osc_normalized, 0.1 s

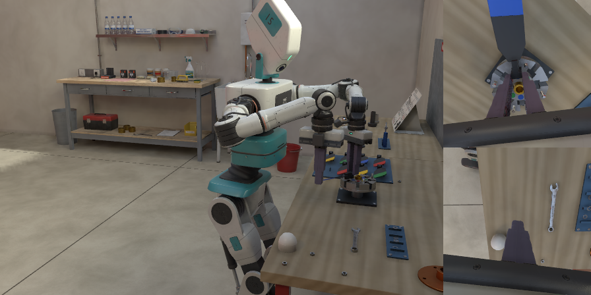R 405 -399 184, 0 0 -100, 100 -1 0, 0. L 448 -40 116, 0 -1 -100, -80 59 0, 20. Base. Camera 730 -1723 651, -44 86 -26, 89 45 -1

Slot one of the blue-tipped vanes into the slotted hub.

[0.000, 0.000, 0.000, 0.000, 0.000, 0.000, 0.99, -0.003, -0.001, -0.012, 0.000, 0.000, 0.007, 1.00, 0.000, 0.000, 0.000]
